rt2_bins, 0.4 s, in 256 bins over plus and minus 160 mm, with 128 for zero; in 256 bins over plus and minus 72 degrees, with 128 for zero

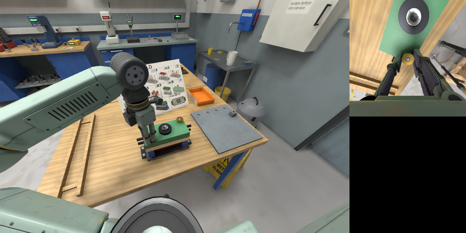R 525 -19 145, 0 0 -100, -89 -45 0, 28. Base. Camera 234 -27 496, 69 -24 -68, -33 -94 0

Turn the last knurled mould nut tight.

0 128 128 128 129 128 43 208 128 128 128
